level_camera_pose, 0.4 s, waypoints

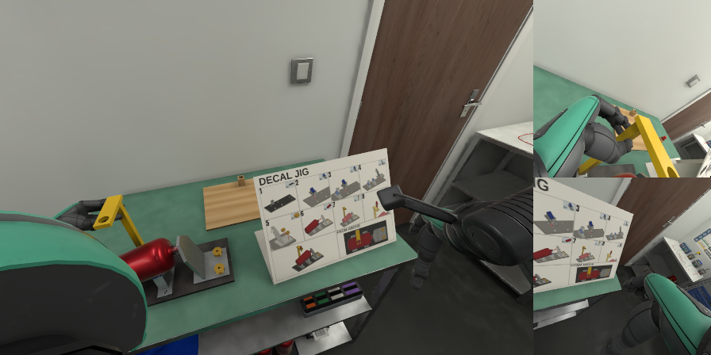R 265 348 225, 0 100 0, 50 0 87, 96, tips 15 -12 123, 21 106 124, 4 106 125, -13 107 122, -28 104 102. L -374 371 364, 93 22 30, 32 -6 -95, 11, tips 15 -31 124, 24 -57 126, 6 -58 125, -10 -43 56, -22 -42 51. Base. Head 30 34. Camera 584, -1 60 80, 100 2 0
R566587306500600500550500587096t500500500i500500500m500500500r500500500l500500500 L406593341593522530532494405011t500500500i500500500m500500500r500500500l500500500 B500500500 E500500

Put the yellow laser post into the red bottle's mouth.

L406593341593522530532494405000t505484495i498508497m500506498r500501500l501501501
